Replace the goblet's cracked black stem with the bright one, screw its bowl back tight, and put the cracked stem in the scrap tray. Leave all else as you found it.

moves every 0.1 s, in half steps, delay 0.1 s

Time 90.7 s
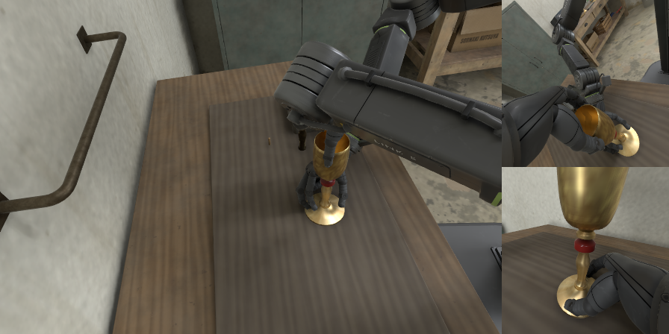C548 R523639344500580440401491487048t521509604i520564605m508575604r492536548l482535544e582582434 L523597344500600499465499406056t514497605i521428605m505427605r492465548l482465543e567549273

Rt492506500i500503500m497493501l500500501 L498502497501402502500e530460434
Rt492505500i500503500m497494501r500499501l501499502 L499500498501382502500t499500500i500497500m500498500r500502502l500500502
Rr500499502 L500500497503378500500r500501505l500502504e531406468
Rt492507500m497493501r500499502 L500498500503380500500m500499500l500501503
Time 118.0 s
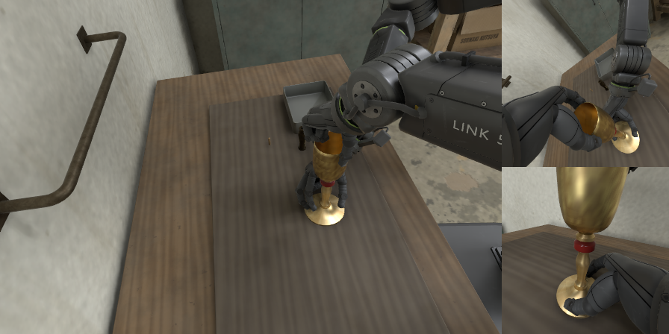C548 R523639344500580441401491487048t522509604i520565605m509575604r492535549l482534544e582582435 L522598343499600498526498404048t513491605i519430605m504430605r492465548l482465544e572542263

Ri500502500m497495501r500500502l500500502 L504500502503624498500t502479497i500511500m501509499e464558568
L505500504503594498500t501494500i500503500m500503500r500501500l501500500
Rt492507500m497494501 L505500504502562499500t500501500i500499500m500499500r500501501l500500501
Rt492509500i500498500m497492501r500500499
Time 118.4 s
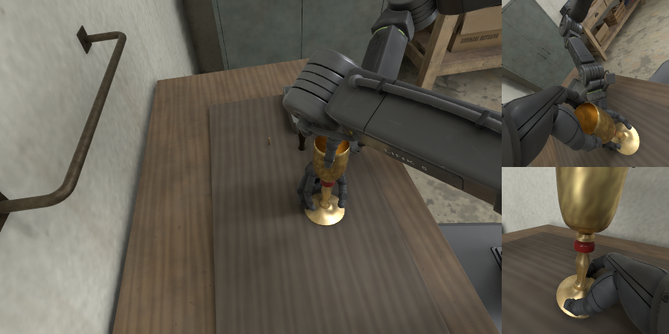C548 R523639344500580440401491487049t522509604i520567605m509574604r492535550l482534546e582583435 L523598343499600500469500405050t512493605i519430605m504430605r492465548l482465543e568550271

Rt492511499i500497500m497491501l500500498 L503500500499512498500t501499500
Rt492512499r500500498 Li501501500m501501500r500501507l501502506
Rt492510499r500501498 Lt501489500i500505500m501505500r500501506l501502505
Rt492508500i500501500m497492501l500501499 Lt502479498i500510500m501509499r500500502l501501502
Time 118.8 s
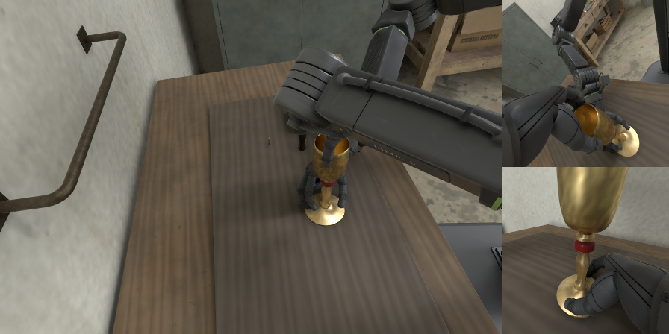C548 R523639344500580441401490487047t522510604i520564605m509575604r492535549l482534544e582583435 L523598343500600500461500408053t512495605i520429605m504429605r492466552l482467547e567551275

Rt491505500i500502500m497493501l501500500 L500502500500496500500t502476497i499510499m500510498
Rt491504500i500503500m497494501r500499502l501500501 L500502500500482500500t502484499i500505500m500506499r500500499
Rt491503500r500499503l501499502 L500502500500460500500t501495500i500499500m500499500r500500502l500500501
Rm497495501l500499503 L499502498498426501500t501504500i500493500m500493500r500501503
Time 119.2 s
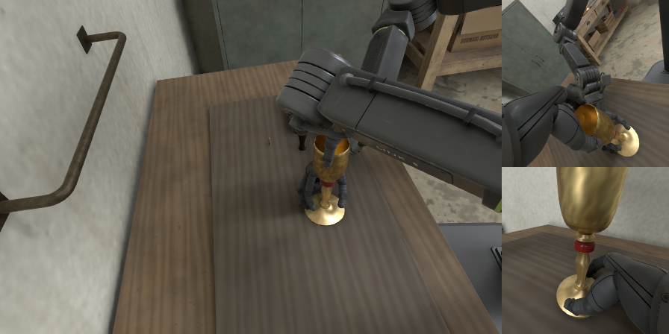C548 R523639344500580440401490487049t522509604i520567605m509575604r492535550l482534545e582583435 L523598343500600500470500404050t512494605i520431606m505430605r492466553l482467548e568550272

Rt492506500i500499500m497493501 L499502498498398501500t501504500i500493500m500493500r500500502e530454437
Rt492510499i500498500m497492500r500500499l500500499 L499500498500382500500t501504500i500494500m500494500r500500502l500500502
Rt492512499i500497500m497491500r500500498 L500498500503378500500i500498500m500498500r500500501
Rt492511499 L500500500504382502500t500501500e525392506
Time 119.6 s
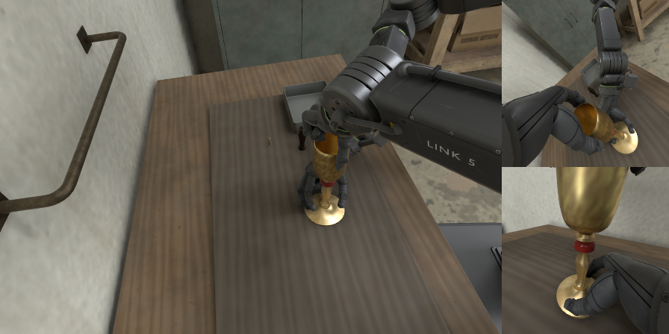C548 R523639344500580441401490487048t522510604i520566605m509575604r492535550l482534546e582582435 L523598343500600498527498404061t513497605i520424606m505423605r492466555l482467549e571544264

Rt492509500m497492501r500501498l500501498 L501500502503386500500e516410523
Rt492507500i500501500m497493501l500501499 L500498500503386500500
Rt491505500i500503500 L497498500501378502500
Rt491503500m497494501r500500502l500500501 L494498499501370502500
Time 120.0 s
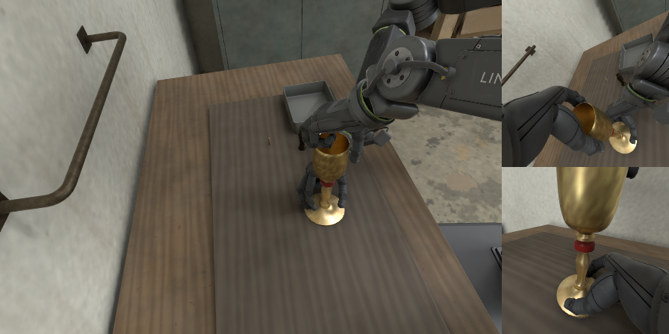C548 R523639344500580440401490487048t522510604i520565605m509575604r492536548l482535544e582582434 L524598343501600499588499453062t512498605i520424606m505423605r492466556l482467550e574527269

Rr500499503l501499502 L496498501500364503500e478482590
Rt491504500l501499502 L497498500500362503500e480478611
Rt492508500i500498500m497492501 L499500498500362503500e485476625
Rt492510499i500497500r499501499l500501499 L499500498498364501500t500497500i500503500m500503500e496472639
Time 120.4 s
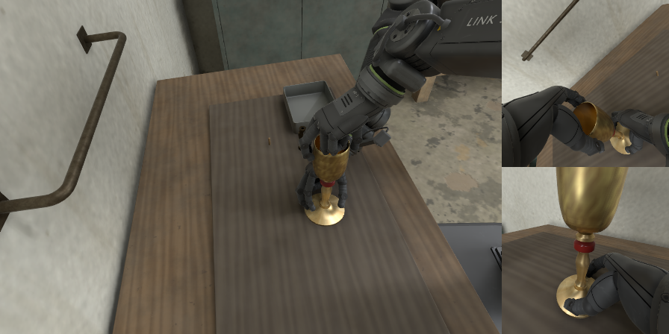C548 R523639344500580440401490487049t522509604i520567605m509575604r492535551l482534546e582582434 L523598343500600501594500533062t512498605i520424606m505423605r492466556l482467550e571523286

Rt492511499m497491500r499500498 L502500499497366500500t500494500i500502500m500504500r500500499l500500499e510472651
Rt492510499i500499500r500500498l500500498 L501498502497382500500t500500499i500500499m500501500r500500499l501500500e517480636
Rt492507500i500501500m497492501r500501498l500500499 L501498502498414501500t500497500i500504500m500504500r500499500e517490601
Rt491505500i500502500m497493501r500501499 L501498502500456500500t500494500i500503500m500504500r500499500
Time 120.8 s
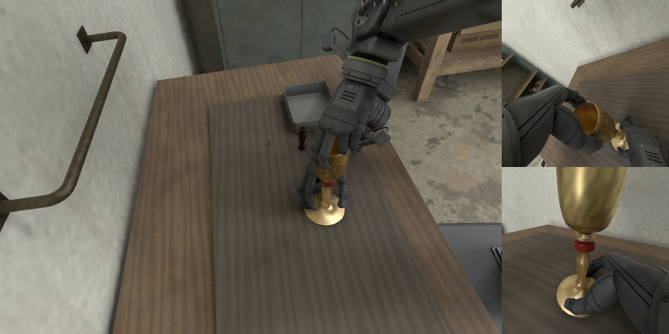C548 R523639344500580440401490487047t522510604i520565605m509575604r492535549l482534544e582582434 L523598343499600500549501587056t513495604i520426605m505426605r492466555l483467550e573519309

Rt491504500i500503500m497494501r500500501l500500501 L502502499499500498500t500498500i500502500m500501500r500500501e501500504
Rt491503500r500499502l500500502 L500502497500542497500t500498500i500502500m500502500e497494467
Rr500499503l501499502 L499502498500582497500t501486499i499508500m500508499r500500498l500500499e499486433
Rt491507500i500499500m497493501 L499500498502610499500t502474496i499513499m500513498l500500498e497492398
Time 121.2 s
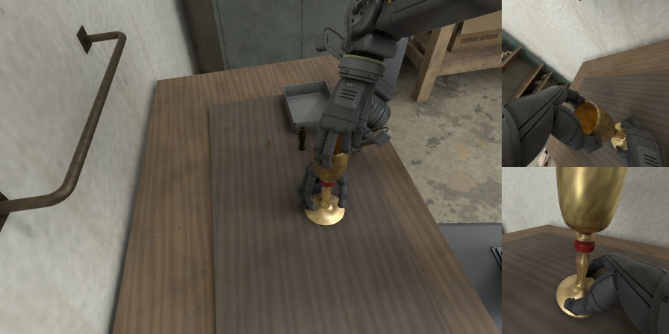C548 R523639344500580440401490487049t522509604i520567605m509575604r492535550l482534545e582582434 L523598343500600499557500582052t513493604i520428605m505428605r492466556l483467550e573518309

Rt492510500i500497500m496491501r500500499l501500500 L500500500500628500500t502470494i499515499m500514497e491516368
Rt492511499l500501498 L500500500500634500500r500500498l500500498
L500500500502634499500i499517498m500516497r500500498l500500498
Rt492508499m497492500r500501498 L501500502502634499500t502475495i499515498m501514497r500500498e512540377
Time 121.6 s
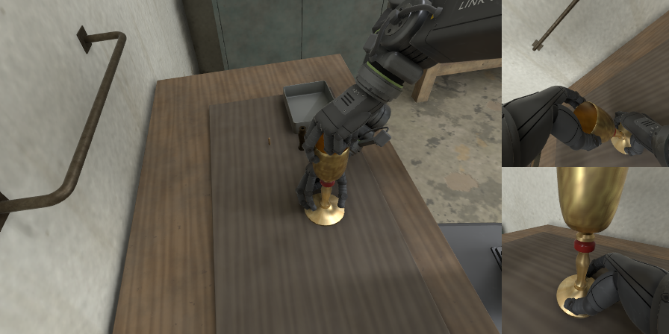C548 R523639344500580441401490487047t522510605i520565605m508575604r492535550l482534545e582582434 L523598343500600499598500519048t512490605i520429605m504429605r492466553l482467548e572519288

Rt492506500i500501500m497493501 L501500502502634499500t502480497i499512499m501512498r500500498l500500498
Rt491505500i500502500m497494501 L501500502502632499500t502485498i499510499m501509498r500500498
Rt491504500i500503500r500500501l500500501 L501500502503624500500t504489499i499507500m501507499r500500498l500499498
Rt491504500m497495501r500499502l500499502 L500500503503618500500t504492499i499506499m501506499r500500498
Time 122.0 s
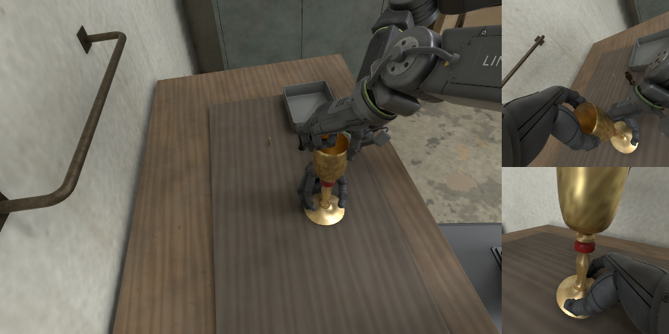C548 R523639344500580441401490487049t522509604i520566605m508574604r492536548l482535544e582582435 L523598343500600498575499434049t511490605i520429605m505429605r492466550l482467545e575528267

Rt491505500i500501500r500499503 L498500501502618499500t504493500i500506500r500499498l500499498
Rt492509500i500498500m497493501r500500501 L501500502502624499500t504487499i500508500m500508499
Rt492512499i500496500m497491501r500501499l500501499 L501500502502628499500t503479497i499511499m500511498l500499499
Rr500500498 L504500502503628498500i499510499m500510498
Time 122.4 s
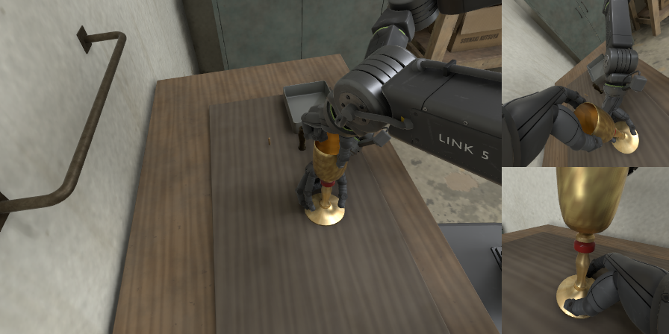C548 R523639344500580441401490487048t522509604i520565605m508574604r492535550l482534546e582582435 L523598343499600498511499401049t513492605i520430605m504430605r492465548l482466543e571545265

Rt492511499i500499500r500500498l501501498 L504500502503602498500t501492500i500503500m501503500e470544566
Rt492508500i500501500m497493501r500501498l500500498 L504500502502570499500t500501500i500499500m501499500l500501500
Rt491506500i500503500r500501499l500500499 L504500502500536500500
Rt491505500m497495501r500500501l500500501 L503500500t500499500
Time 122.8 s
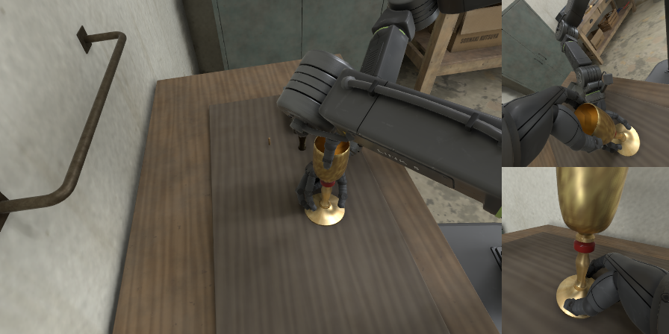C548 R523639344500580440401490487048t522509604i520565605m508574604r492536548l482535543e582582434 L523598343500600501464500407052t512494605i520430605m505430605r492465548l482466543e567551273

Rt491504500i500503500r500499502l501499502 Lt500498500i500501500r500501506l501501506
Rr500499503l501499502 Lt501490500i500504500m500504500
Rt492506500i500499500m497493501 Lt501482499i500508500m500508499r500500503l500500503
Rt492510500i500497500m497492501r499500500 Lt501477497i499510499m500511498r500500498l500500498
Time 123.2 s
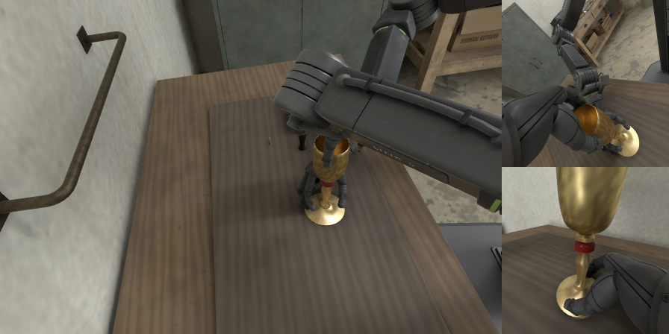C548 R523639344500580440401490487049t522509604i520567605m508574604r492535551l482534546e582582434 L523598343500600500461500408050t513494605i520431605m505430605r492466553l482467549e567551274

Rt492512499i500496500m497491500r500500498l500501499 Lt501481498i499508499m500509498l500500498
Lt501486499i499506500m500506499l501500498
Rt492509499i500499500m497492500r500501498l500500498 L500500503t501490499i500504499m500504499r499500498l501499498
Rt492507500i500502500m497493501l500500499 Lt500492500i500502500m500503500r499500498
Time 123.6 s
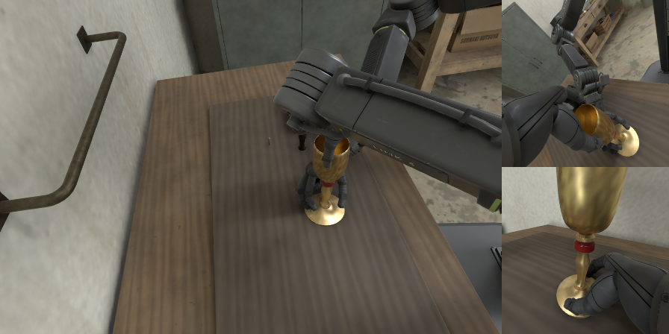C548 R523639344500580440401490487047t522510604i520564605m509575604r492535549l482534544e582582434 L523598343500600500461500408050t513494605i520431605m505431605r492466551l483467546e567551275

Rt491505500i500503500 Lt500494500i500501500m500502500r500499498l500499499
Rt491504500i500503500m497494501r500500501l500500501 Lt500495500i500500501m500501500r500499499
Rt491503500i500502500m497495501r500499502l500500502 Lt500495500r500499501
Rt491505500m497494501 Lt500492500i500502500l500500501
R502522499t492509500i500498500m497492501 L498502501500492500500t500496500i500501500m500501500r500500501
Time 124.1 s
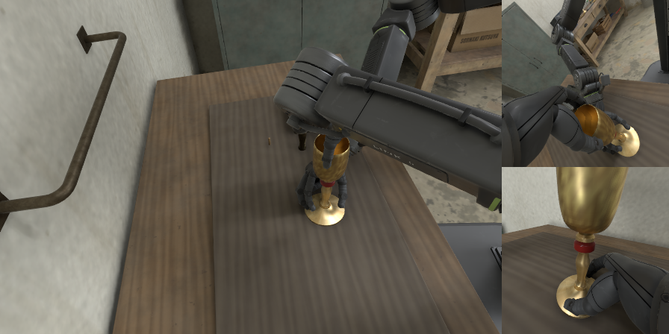C548 R523639344500580440401490487049t522509604i520567605m508575604r492535549l482534545e582582434 L523598343500600500461500408052t513495605i520431606m505430605r492465549l482466545e567551275

R502526499t492511499i500497500m497491501r500500499l500500499 L498502501500478500500t500499500i500500499m500501500r500500499l500500499
R502528499t492512499i500497500r500501498 L500500500500452500500t500501500i500498500m500499500l500500499e515484461
Rt492511499l500501498 L499500498500416500500t500501500i500497500m500498500
R503528498t491508500i500501500m496493501r500501498 L499502498500390500500t501501500i500497500m500497500e531446438
